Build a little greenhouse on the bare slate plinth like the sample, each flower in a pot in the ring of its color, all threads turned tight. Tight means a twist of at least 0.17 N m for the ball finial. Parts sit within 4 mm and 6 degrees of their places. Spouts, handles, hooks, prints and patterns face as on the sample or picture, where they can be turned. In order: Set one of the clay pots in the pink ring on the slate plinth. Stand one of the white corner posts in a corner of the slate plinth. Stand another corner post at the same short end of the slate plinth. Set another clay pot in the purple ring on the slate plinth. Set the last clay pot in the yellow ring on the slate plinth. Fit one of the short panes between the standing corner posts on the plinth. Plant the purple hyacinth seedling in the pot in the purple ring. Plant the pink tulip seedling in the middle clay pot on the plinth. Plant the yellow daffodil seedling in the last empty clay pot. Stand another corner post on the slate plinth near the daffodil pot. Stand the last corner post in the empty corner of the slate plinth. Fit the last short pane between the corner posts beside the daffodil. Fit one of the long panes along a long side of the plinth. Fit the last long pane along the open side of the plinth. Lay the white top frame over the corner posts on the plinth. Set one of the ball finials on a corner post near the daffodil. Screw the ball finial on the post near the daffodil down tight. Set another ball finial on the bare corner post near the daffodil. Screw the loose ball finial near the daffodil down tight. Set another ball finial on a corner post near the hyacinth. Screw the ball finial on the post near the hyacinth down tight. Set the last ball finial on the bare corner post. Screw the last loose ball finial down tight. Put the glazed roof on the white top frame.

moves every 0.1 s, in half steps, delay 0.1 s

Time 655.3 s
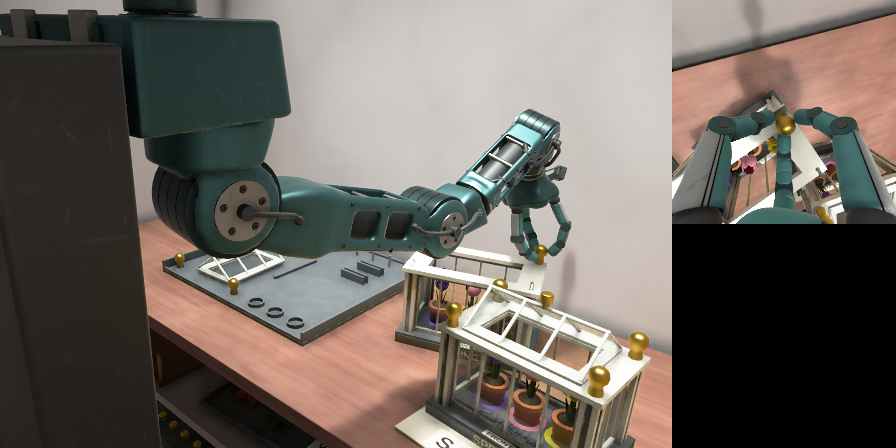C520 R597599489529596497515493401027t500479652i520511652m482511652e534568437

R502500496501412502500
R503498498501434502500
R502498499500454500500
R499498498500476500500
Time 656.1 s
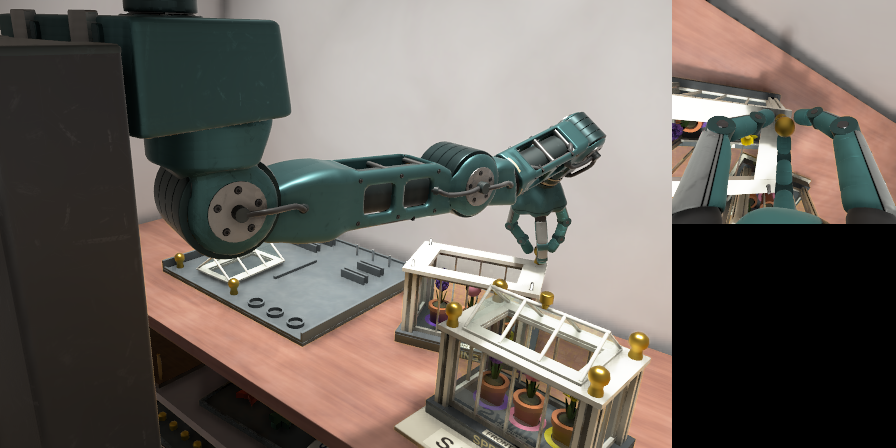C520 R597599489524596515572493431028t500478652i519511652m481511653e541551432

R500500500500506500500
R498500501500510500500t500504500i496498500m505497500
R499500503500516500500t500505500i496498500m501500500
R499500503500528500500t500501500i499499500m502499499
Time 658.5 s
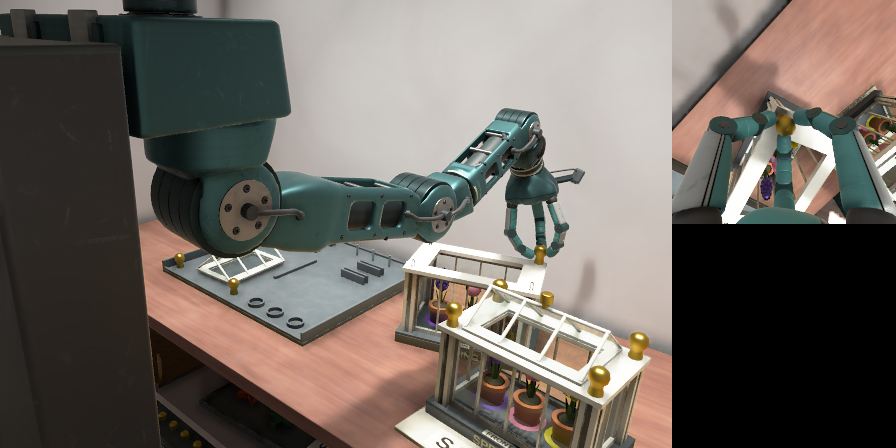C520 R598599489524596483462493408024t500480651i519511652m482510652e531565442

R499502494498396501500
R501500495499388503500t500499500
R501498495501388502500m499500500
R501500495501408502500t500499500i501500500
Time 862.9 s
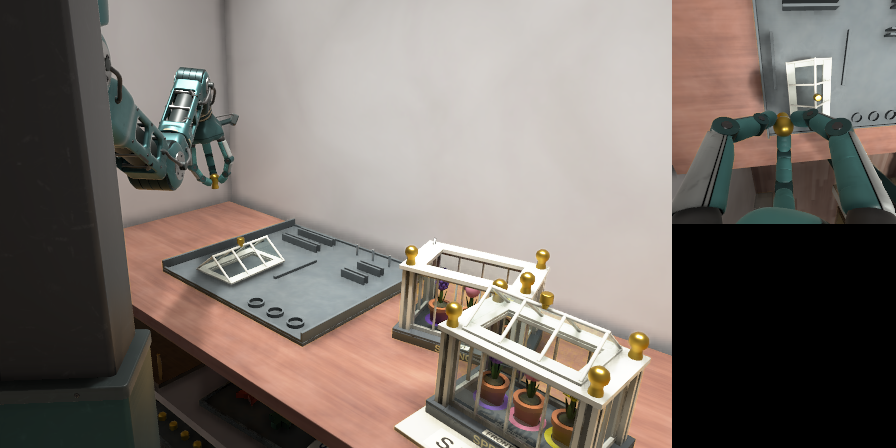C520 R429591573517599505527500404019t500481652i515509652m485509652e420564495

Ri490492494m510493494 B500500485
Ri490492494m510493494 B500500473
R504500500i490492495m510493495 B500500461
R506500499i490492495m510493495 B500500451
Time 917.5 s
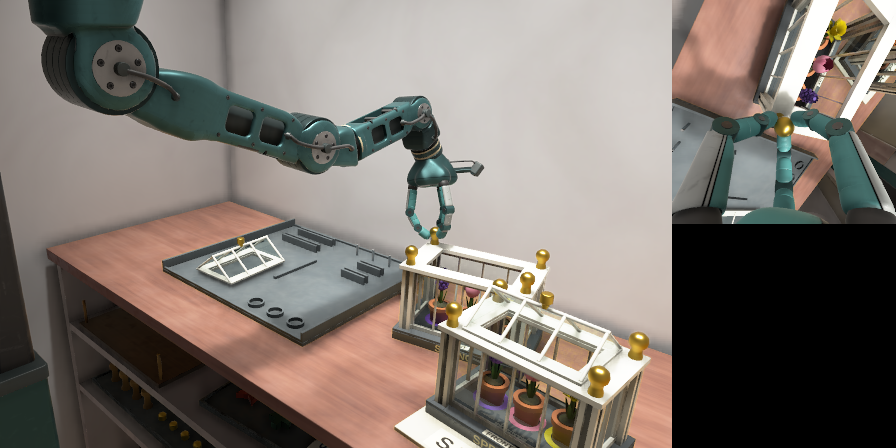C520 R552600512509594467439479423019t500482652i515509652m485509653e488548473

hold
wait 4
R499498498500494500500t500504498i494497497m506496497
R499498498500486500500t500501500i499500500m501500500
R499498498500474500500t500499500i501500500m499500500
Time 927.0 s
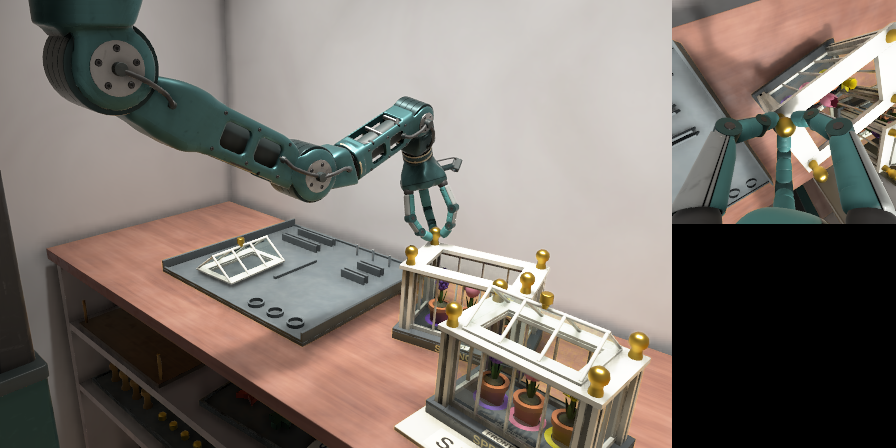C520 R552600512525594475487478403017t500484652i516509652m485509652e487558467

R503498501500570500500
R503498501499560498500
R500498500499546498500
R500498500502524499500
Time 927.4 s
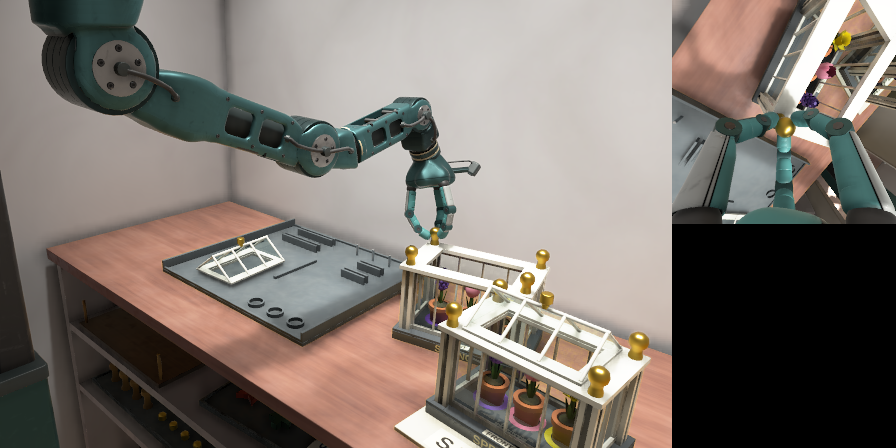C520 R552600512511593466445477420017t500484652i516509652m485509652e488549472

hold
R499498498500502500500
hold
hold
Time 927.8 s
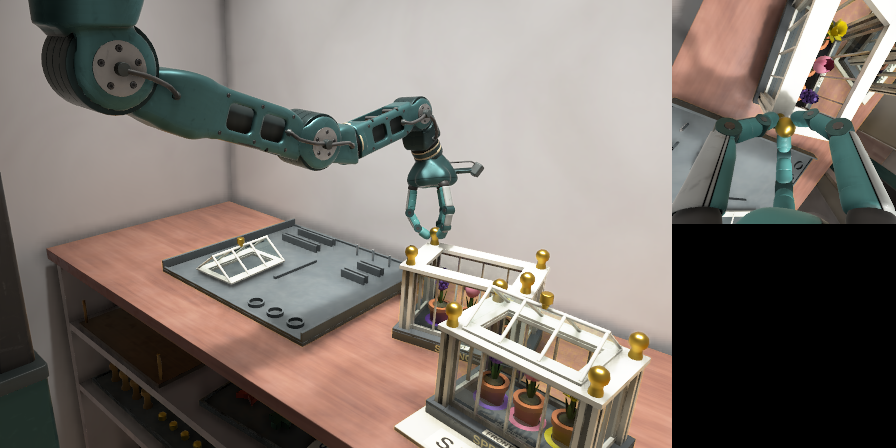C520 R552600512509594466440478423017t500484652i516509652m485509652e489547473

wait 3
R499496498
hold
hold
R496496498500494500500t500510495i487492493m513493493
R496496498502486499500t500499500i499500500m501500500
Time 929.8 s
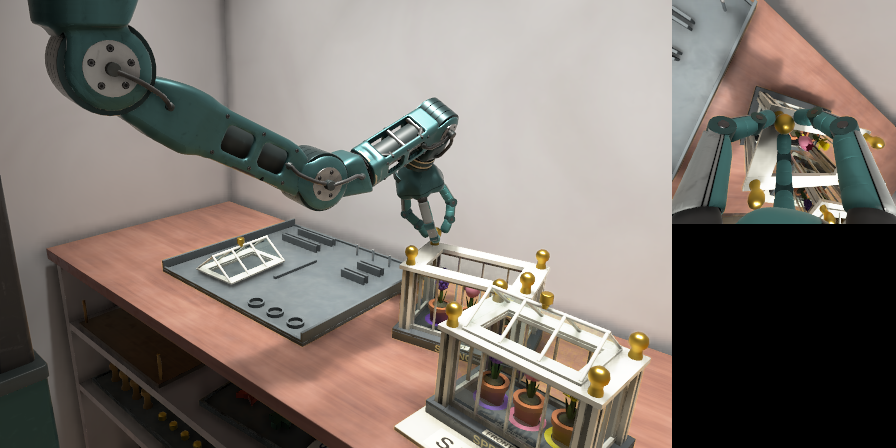C520 R552600511534593511580477444026t500479652i519511652m482510652e491559460

R503498498500408500500
R502500499500428500500m499501501
R500498500500460500500
R500498500
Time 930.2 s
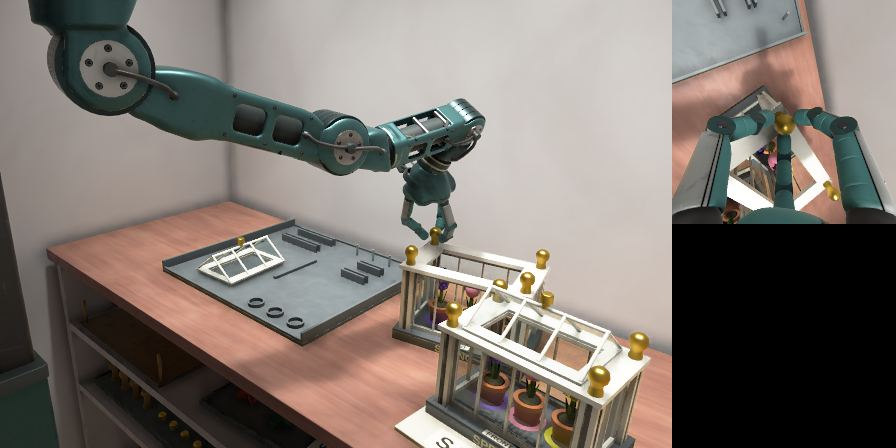C520 R552599511522593528597477499027t500478652i519511652m481511652e499545460

hold
R500500500500500500500t500499500
hold
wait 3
R501500502
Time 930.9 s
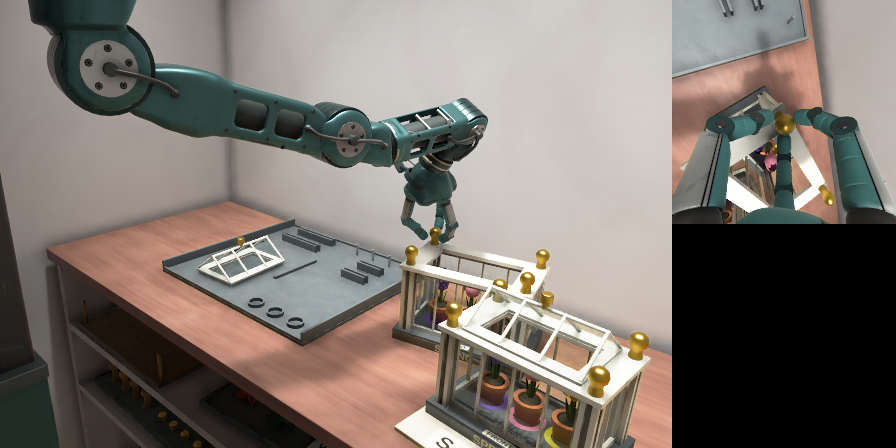C520 R552599511521593529597478501028t500477652i519511652m481511652e500542461

hold
hold
R500502500
hold
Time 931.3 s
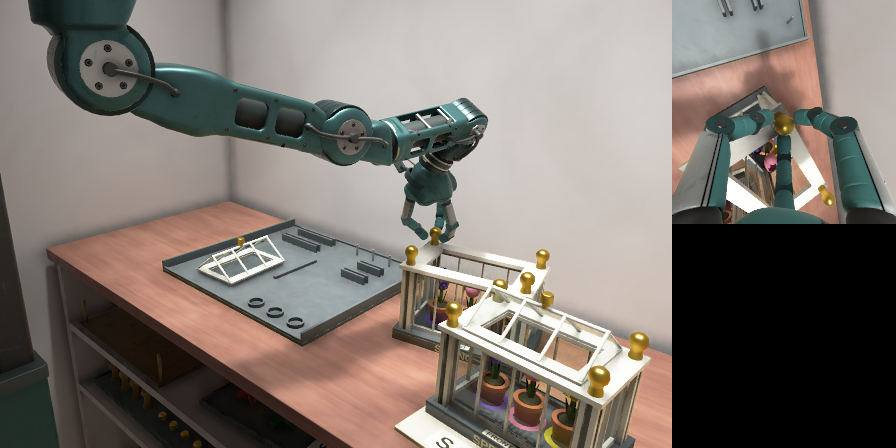C520 R552599511521593529597478501028t500477652i519511652m481511652e500541461

hold
R500498500500502500500t500504500i496498500m504498500
R500500500500506500500
R498500501500510500500i496498500m504497500
R498500501500516500500t500504501i499500500m504497500
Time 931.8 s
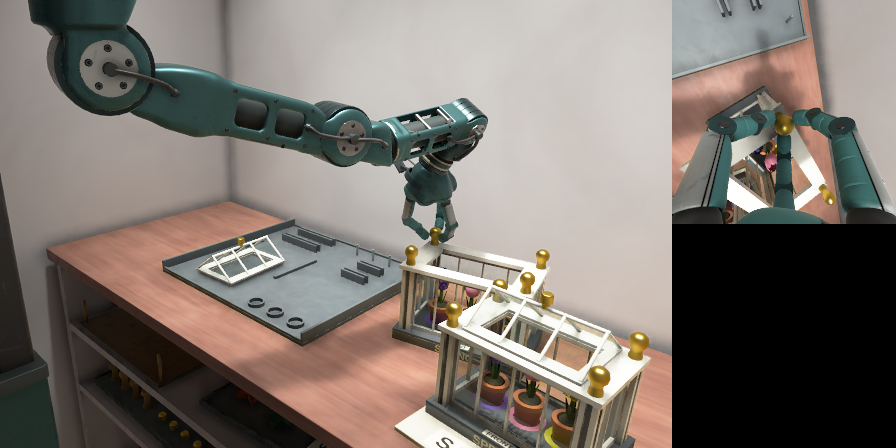C520 R552599511522593529597478499023t500480652i517510652m483510653e500542461

R498500501500528500500m501500500
R497500502500542500500t500503498i494496497m506497497
R498500504500552500500t500510494i484490491m516491491
R499500503500560500500t500517490i475486484m524486484
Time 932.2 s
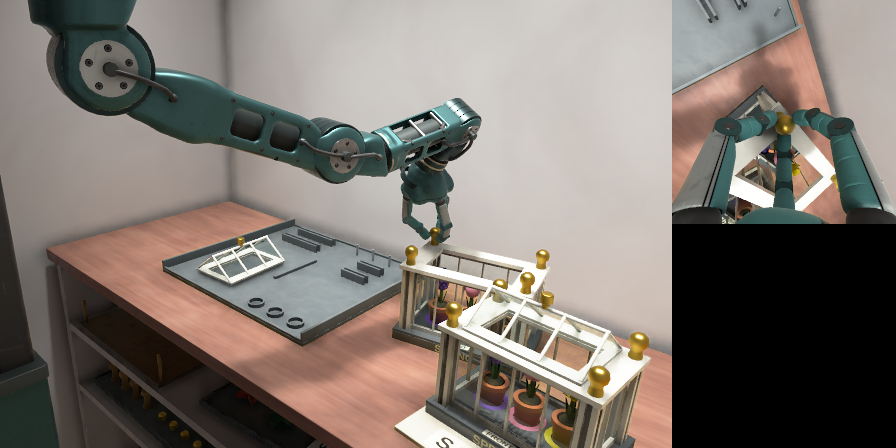C520 R552599511527593523595478480021t500482653i517510653m484509653e497549460

R499500503500568500500t500518490i474485483m526485482
R498500504500576500500i475486484
R498498504500578500500m525486483
R499498503500576500500
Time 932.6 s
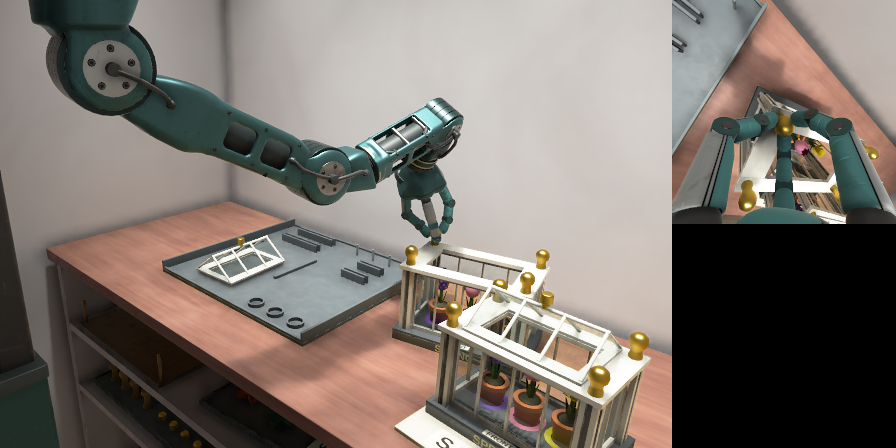C520 R552600512534594508576477439018t500483651i515509652m485509652e492558460

R499498503502576499500m525486483
R499498503502576499500
R499498503502576499500
R501498502500574500500
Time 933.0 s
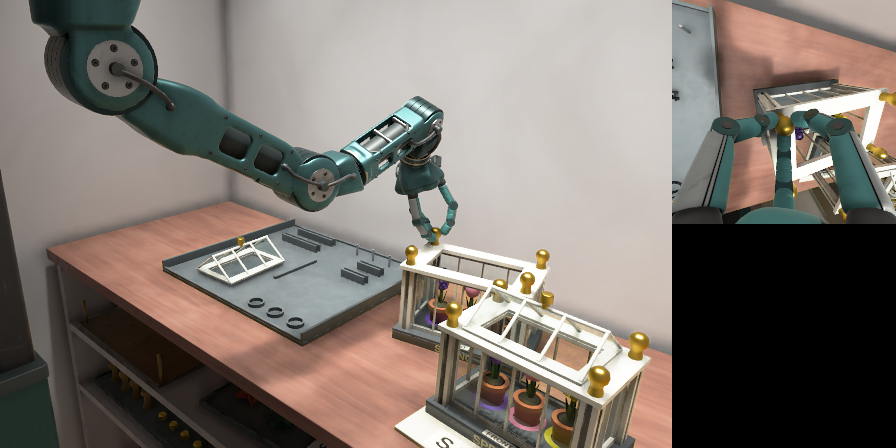C520 R552600512534593489534477409017t500484651i515509652m485509652e488560463

R501498502500576500500
R501498502500578500500
R501498502502578499500t500516492i475486484m526486482
R503498501499574498500
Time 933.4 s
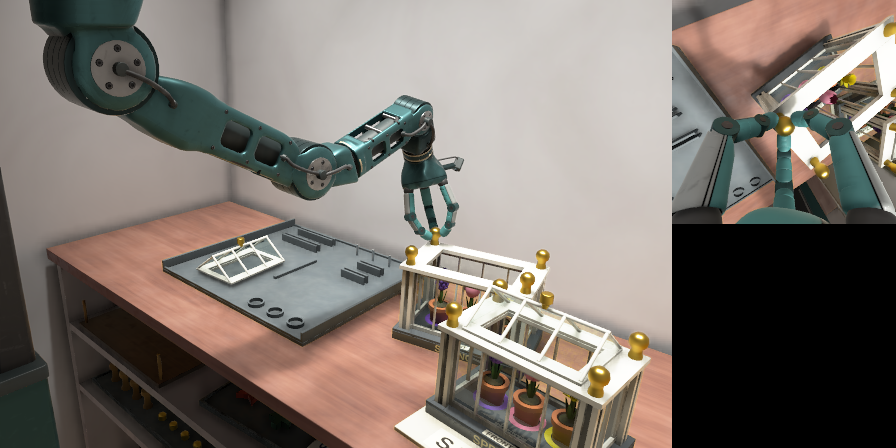C520 R552600512523594473483477404017t500484651i515509652m485509652e487557468

R502498499499564498500
R500498500500550500500
R497498499500528500500i476488485m528485481
Ri476488485m527485482
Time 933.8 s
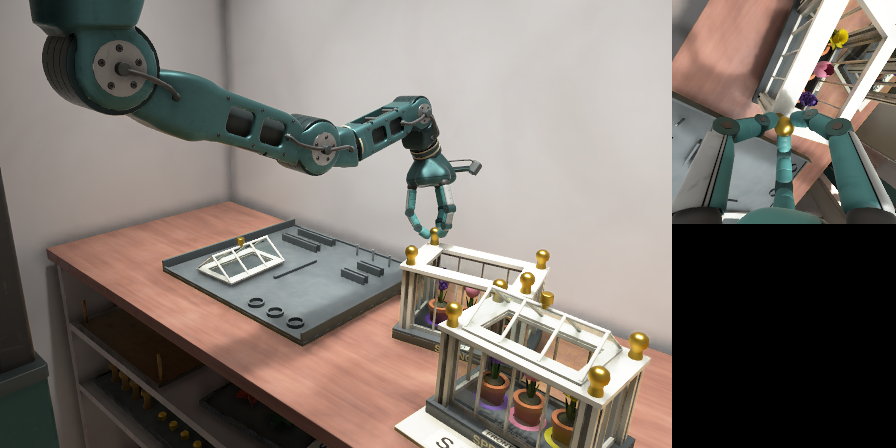C520 R553600512510593466443477421018t500484651i515509652m484509652e488547473

Ri476488485m527486482
R497498499500502500500i476488485m527486482
Ri476488485m527486482
Ri475488485m527486482
Rt500512494i481491489m521489487
R497498499500496500500t500504498i493497497m507496496
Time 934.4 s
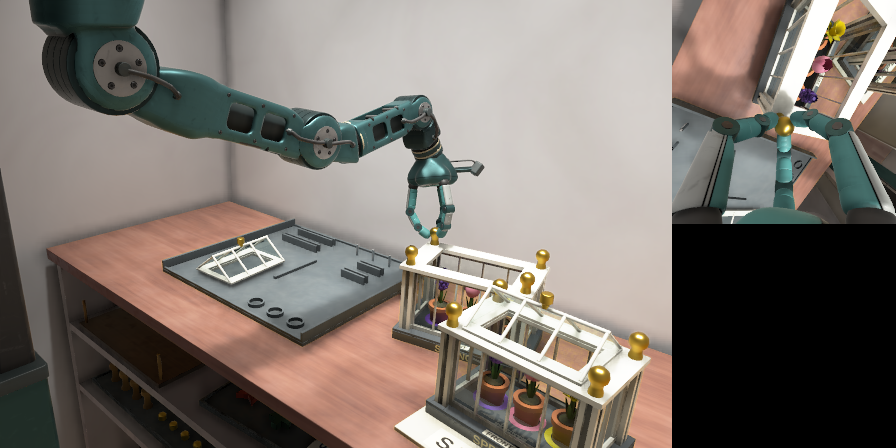C520 R552600512508594466440477424017t500484651i515509652m485509652e489546473

R497500499500488500500t500499500i501500500m499500500
R496500498500476500500t500499500m499501500
R496500498500464500500t500498500i501501500m499501500
R496502498500456500500m499501500
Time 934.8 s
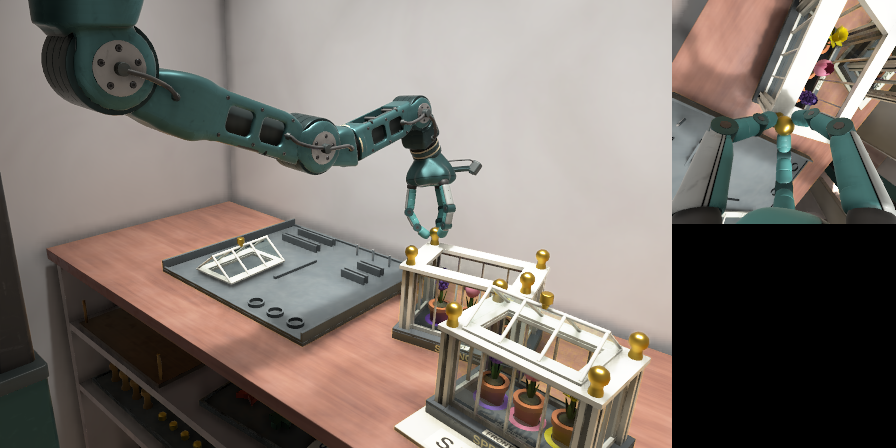C520 R552599512512594467447477418022t500481651i517510653m483510653e488549472

R496500498500448500500i501501499
R496500498500436500500
R496500498500426500500
R498500497500430500500
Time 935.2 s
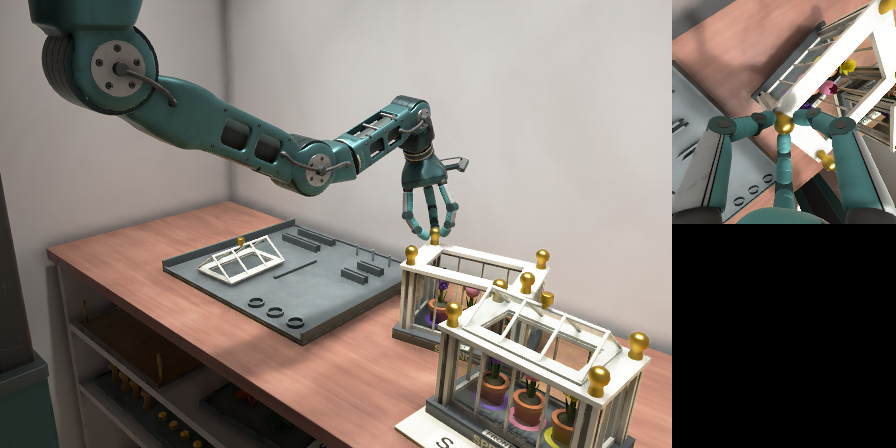C520 R552600512524593473481478404024t500480651i518511652m482510653e487557468

R498500497500444500500
R501500497501468502500i499499500
hold
hold
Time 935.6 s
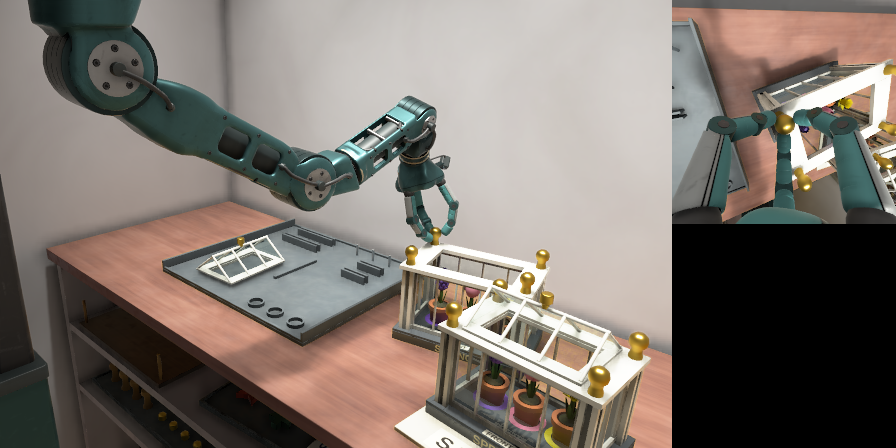C520 R552600512532594485520478405025t500480651i519511652m482510653e487561464

hold
R500500500500504500500t500502501i501500500m505497499
R500500500500508500500
R500500500500510500500t500500501m505497500
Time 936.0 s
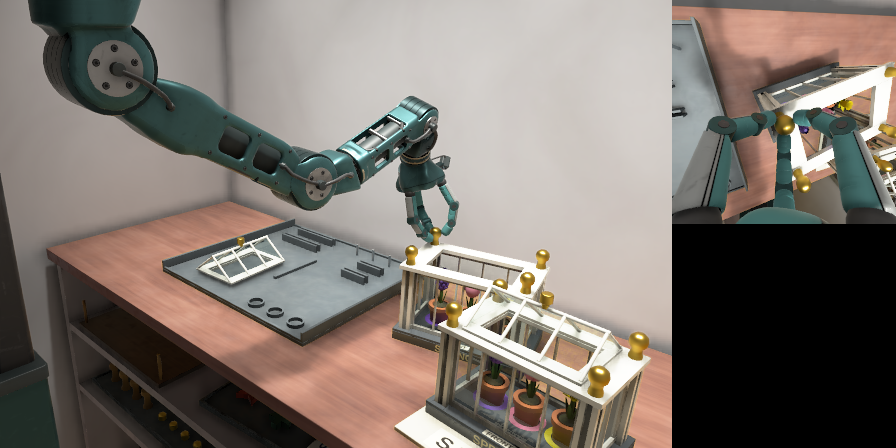C520 R552600512532594485520478404024t500480651i518511652m483510653e487560464

R501500502499514498500t500502499i496498499m503498498
R501500502499528498500t500509495i487493494m512493493
R502500503500542500500t500516492i480488489m519489487
R502500503500552500500i482489490
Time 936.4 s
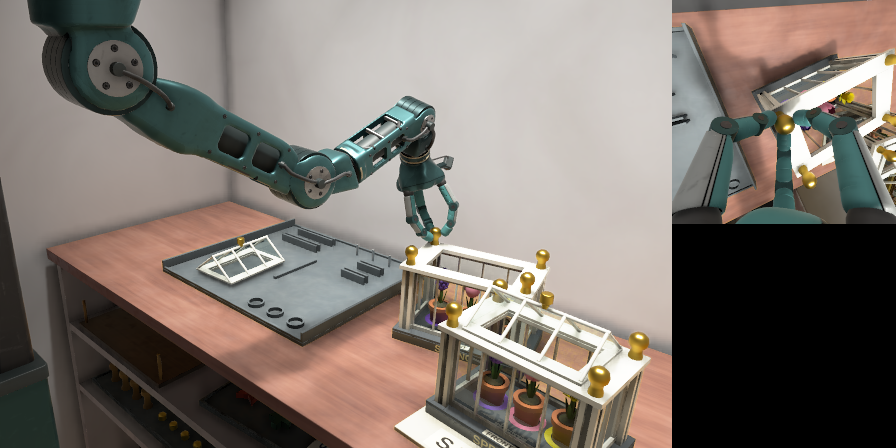C520 R552600512530594481508478403020t500481652i518510652m486508652e487560465

R504498502500558500500m517490489
R504498502502566499500t500516492i480488488m520488487
R504498502501570497500t500517491i477487486m522487485
R504498502499562498500t500518491i476486485m524486484
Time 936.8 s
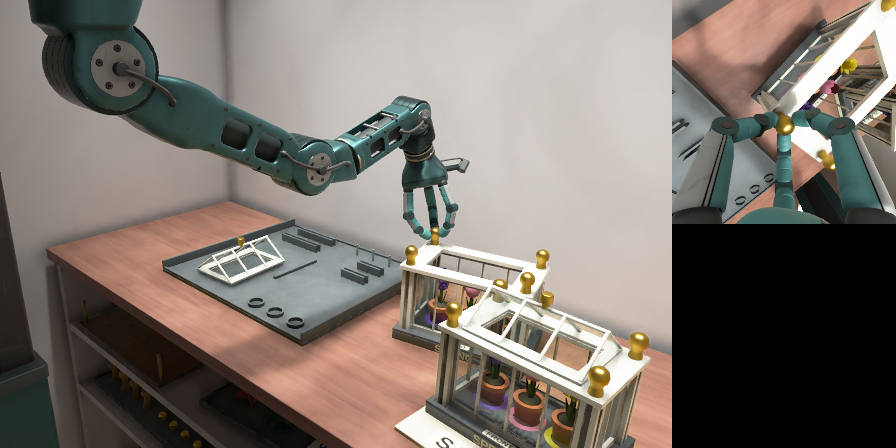C520 R552600512519594471468478408018t500483651i517510651m486508651e487555469

R504498500499546498500i475485484
R505498497502526499500i474484482m521487485
R504498495502512499500
hold
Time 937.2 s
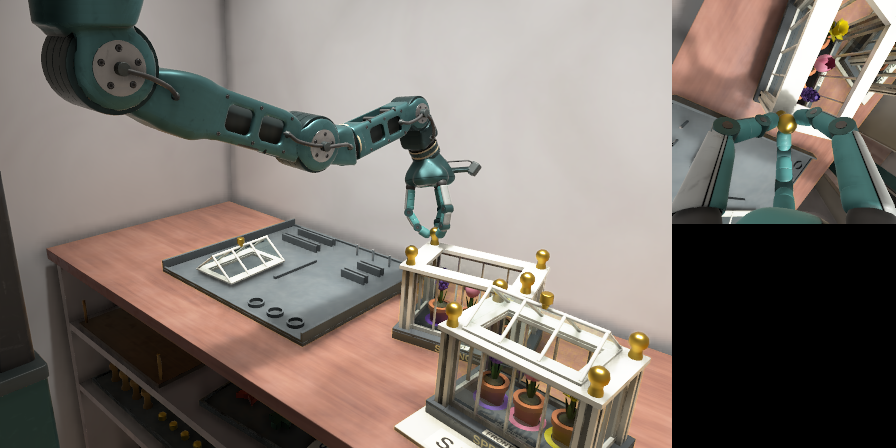C520 R552600513509594466440478423017t500485650i519511652m488507651e488547473

hold
R500500500500500500500
hold
hold
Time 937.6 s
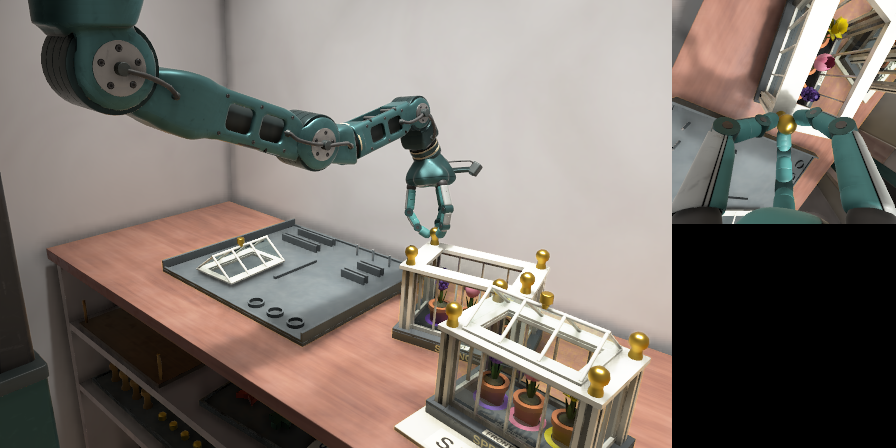C520 R552600513509594466439478424017t500484651i518511652m488507651e488547473

hold
R500500500500500500500
hold
hold
hold
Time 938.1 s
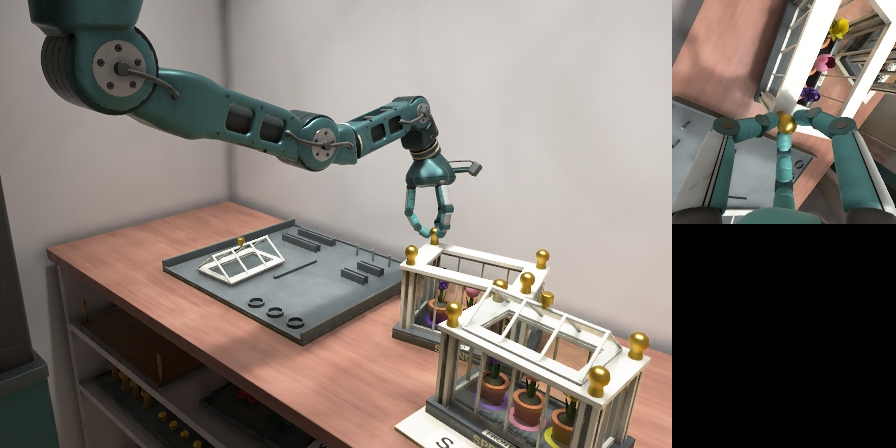C520 R552600513509594467440478423017t500484651i518511652m488507651e488547473

Rt500515492i475484484m521489487
Rt500507496i487492493m510495494
Rt500499500i499500500m501500500
Ri501500500m499500500
Rt500499500i501501500m499501500
Rt500498500i501501500m499501500
Rt500497500i502501500m498501500
Rt500496500i503502500m497502500
Rt500498500
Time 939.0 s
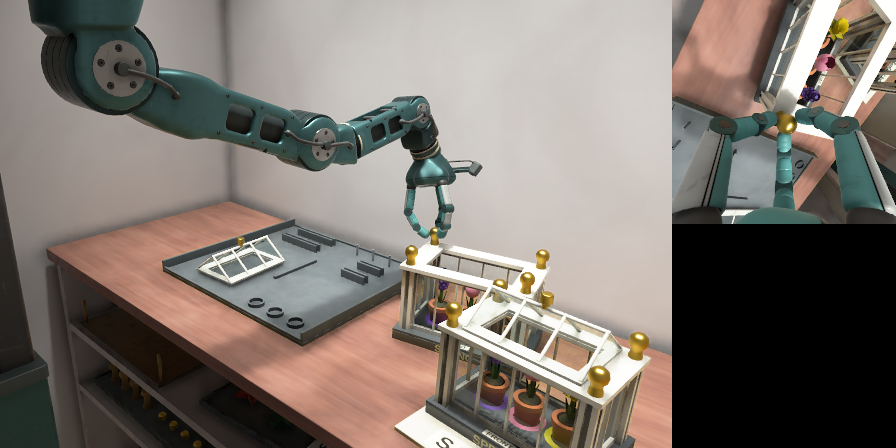C520 R552600513509594466440478423024t500481651i521512653m485509652e488547473

Rt500497501i500500499m495503501
Rt500497501i499499500
Rt500497501m496502500
Rm498501500
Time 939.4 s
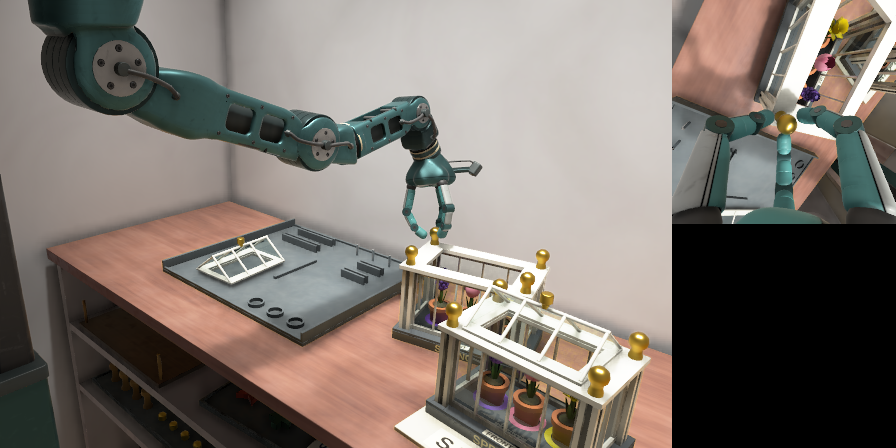C520 R552600513509594466440478423031t500477652i522513652m481511652e488547473

hold
hold
R501498497500496500500
R501498495499488498500
R501498495499476498500
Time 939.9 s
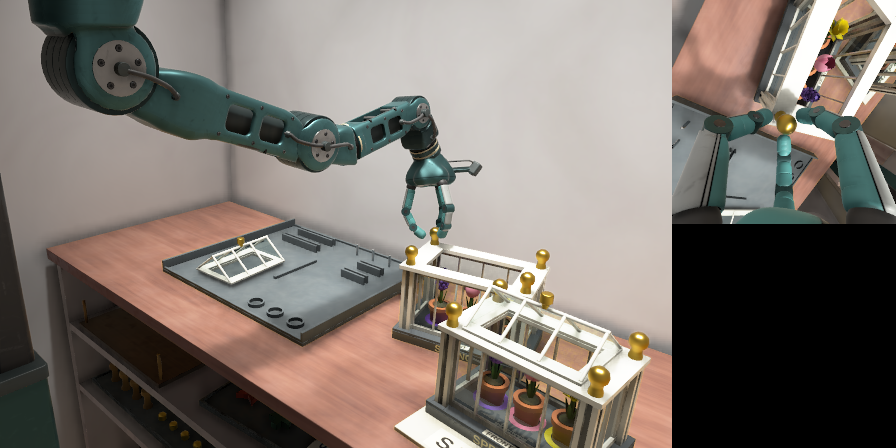C520 R552600513510594467441478422033t500476652i522513653m479512652e488548473

R500500496498464501500
R498500497498452501500
R498500497500444500500
R499500494500432500500
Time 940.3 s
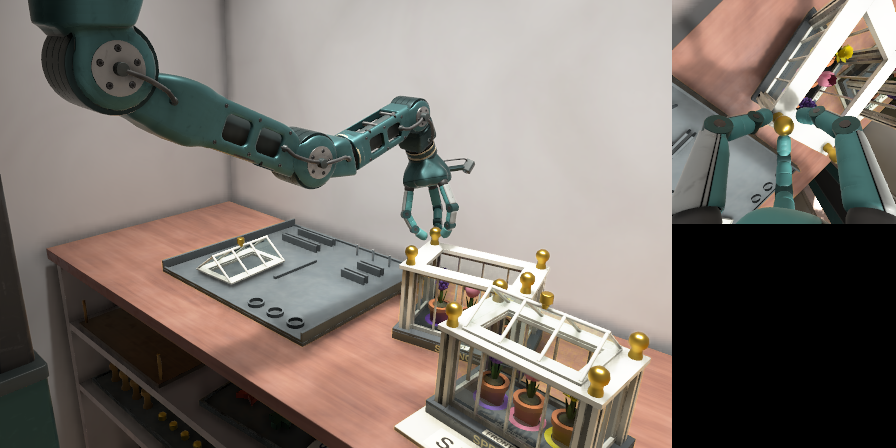C520 R552600512519593470466478409033t500476652i522513653m479512652e487554470

R499500491498418501500
R500500493498410501500
R500500493500410500500
R500500496500424500500
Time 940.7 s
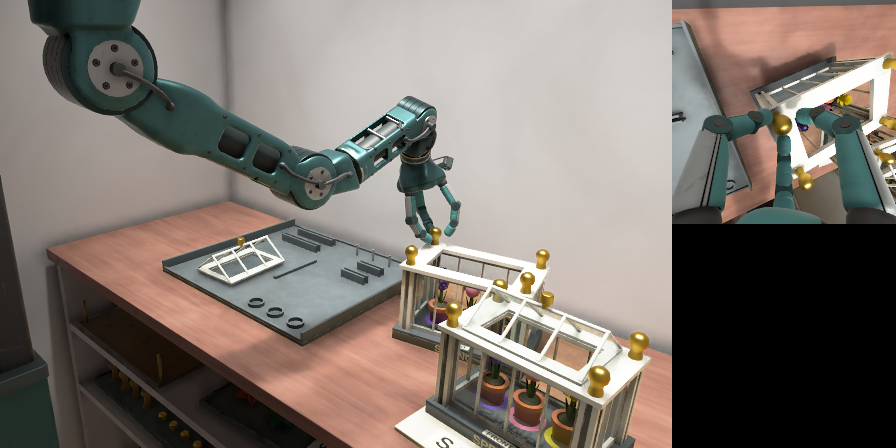C520 R552600511533593485522477405033t500476652i522513653m479512652e487560464

R501500497498442501500
R500498500499466503500
hold
R500500500500498500500
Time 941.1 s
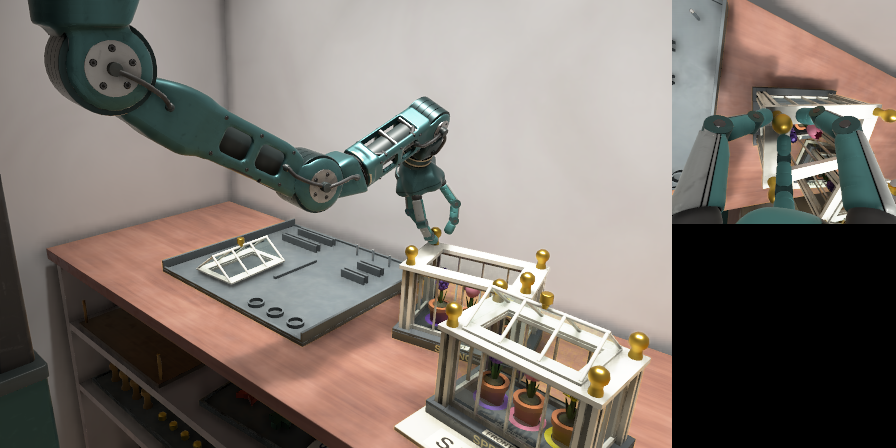C520 R552600511535594498554477419033t500476652i522513653m479512652e490560461

hold
hold
R500500500500502500500t500502501i497498500m502499501
Rt500504501i495497500m504498501
R500500500500504500500t500505500m504498500
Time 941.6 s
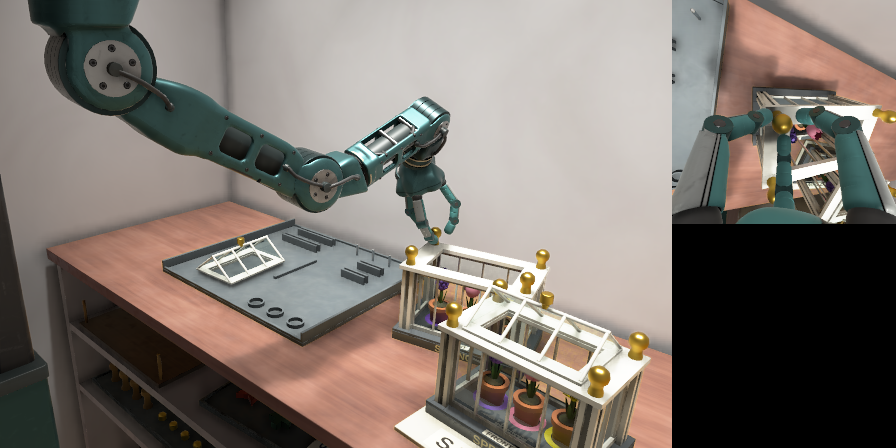C520 R552600511536593497554477419032t500476652i521512653m479512652e490560461

R500500500500506500500t500500499i495497500m505497500
R500500500500510500500t500499499i495497499m505497499
R500500500500514500500i495497500m505497500
R500500500500526500500i499500500m505497500
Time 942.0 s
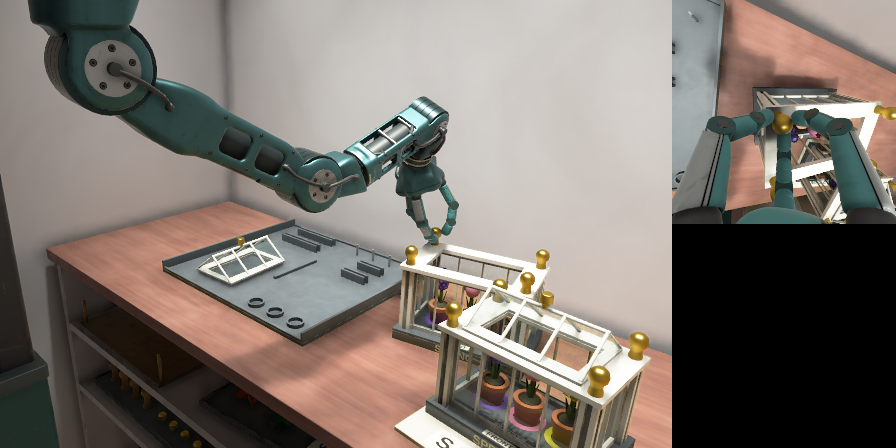C520 R552600511535593496551477417023t500477652i516509653m484509653e489560461

R498500501500542500500t500503499i496498498m504498498
R498500504500556500500t500510496i487493492m511493493
R499500505500566500500t500516493i480488488m517490488
R500500504500574500500
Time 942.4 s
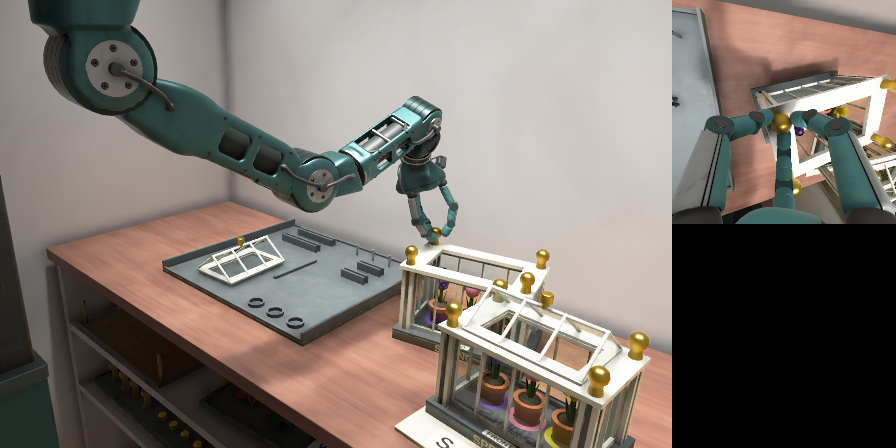C520 R552600511533594486526477406019t500477652i515508653m488507652e488561463

R500498504499580498500t500516493i478487486m518490488
R503498505499582498500t500518491i476486484m520488486
R501498506501580497500t500521490i476486483m523487484
R503498505501570497500
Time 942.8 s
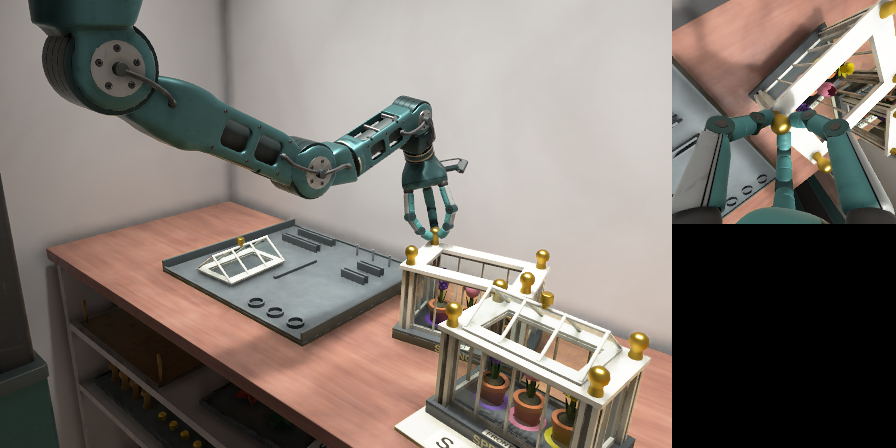C520 R552600511520593470473476407017t500478652i513508652m488507651e487556469

R502498503501554497500i475485482
R500498504502530499500i477486484
R500498504500512500500
hold
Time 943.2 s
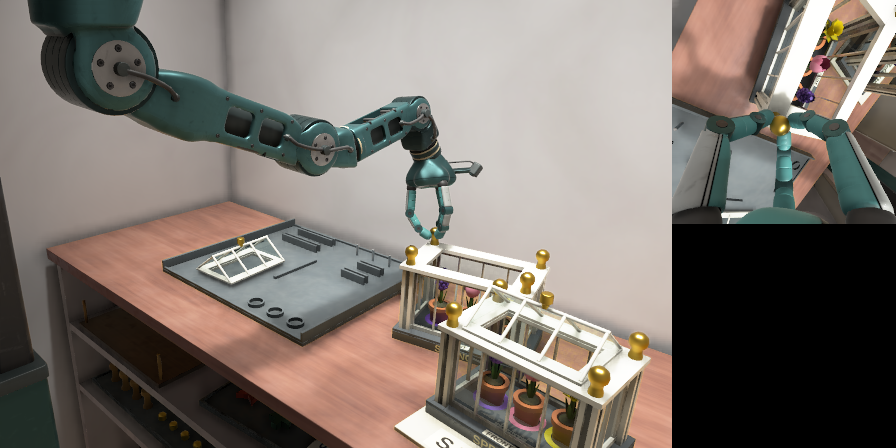C520 R552600511509593465440477423016t500478652i512507651m488507652e488549473

Ri479487485
R501502502500500500500
hold
Ri479486485m522486484
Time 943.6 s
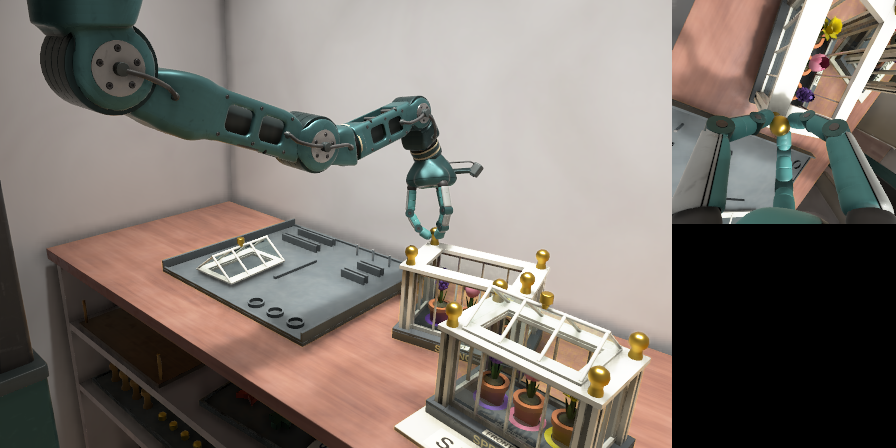C520 R552600511508593465439477424016t500478652i512507651m488507652e488548473

Ri479486485m522486484
Rt500518492i482488488m519488487
Rt500508497i492495496m509494495
Rt500499500i501500500m499500500
Rt500499500
Rt500499500i501501500m499501500
